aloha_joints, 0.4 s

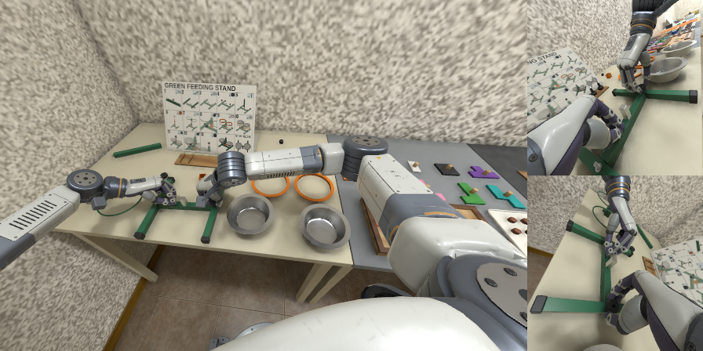R joints 74 29 -89 106 50 -61 44, 523 9 894, 0 -3 -100, 76 65 -2, 20, tips 15 28 124, 24 62 125, 7 64 125, -10 41 57, -22 41 51. L joints 64 45 -75 74 129 -56 -56, 581 146 888, -16 -38 -91, -38 87 -29, 0, tips 15 -44 123, 24 -50 125, 6 -50 123, -10 -43 56, -22 -42 51. Torso joints 691. Base. Head -20 46. Camera 123 -28 1403, 65 -23 -72, -34 -94 0
[1.115, 0.779, -1.312, 1.298, 2.246, -0.975, -0.984, 0.00, 0.015, -0.044, 0.123, 0.024, -0.050, 0.125, 0.006, -0.050, 0.123, -0.010, -0.043, 0.056, -0.022, -0.042, 0.051, 1.294, 0.503, -1.546, 1.853, 0.870, -1.066, 0.765, 0.21, 0.015, 0.028, 0.124, 0.024, 0.062, 0.125, 0.007, 0.064, 0.125, -0.010, 0.041, 0.057, -0.022, 0.041, 0.051, 0.691, 0.000, 0.000, 0.000, -0.346, 0.806]

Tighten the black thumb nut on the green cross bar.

[1.107, 0.771, -1.318, 1.280, 2.243, -0.979, -0.991, 0.00, 0.016, -0.053, 0.120, 0.022, -0.044, 0.123, 0.006, -0.046, 0.123, -0.010, -0.043, 0.056, -0.022, -0.042, 0.051, 1.197, 0.286, -1.476, 1.816, 0.569, -1.702, 1.574, 0.05, 0.017, 0.037, 0.122, 0.023, 0.055, 0.124, 0.006, 0.056, 0.123, -0.011, 0.042, 0.056, -0.021, 0.042, 0.051, 0.690, 0.000, 0.000, 0.000, -0.345, 0.806]
